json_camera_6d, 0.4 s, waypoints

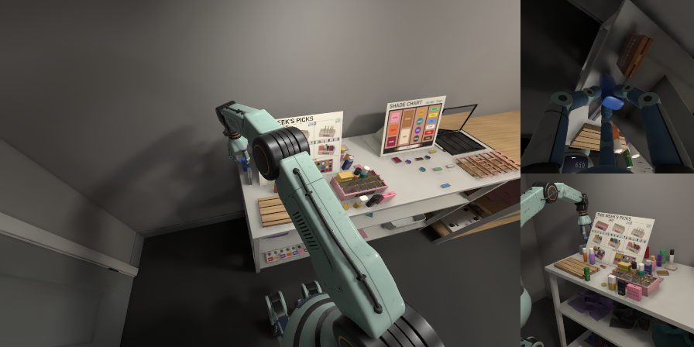R -83 -67 836, 14 61 78, 97 -25 3, 23, tips 0 -19 147, 17 9 148, -18 9 149. Base. Camera 693, 0 -64 -77
{"arm": {"position": [-0.083, -0.067, 0.836], "rotation": [-0.215, -0.748, 0.628, 0.967, -0.254, 0.028], "gripper": 0.023, "thumb": [0.000, -0.019, 0.147], "index": [0.017, 0.009, 0.148], "middle": [-0.018, 0.009, 0.149]}, "base": [0.000, 0.000, 0.000]}

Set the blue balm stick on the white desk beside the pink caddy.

{"arm": {"position": [-0.092, -0.070, 0.760], "rotation": [-0.214, -0.748, 0.628, 0.967, -0.254, 0.027], "gripper": 0.008, "thumb": [0.000, -0.019, 0.147], "index": [0.013, 0.008, 0.147], "middle": [-0.014, 0.008, 0.147]}, "base": [0.000, 0.000, 0.000]}
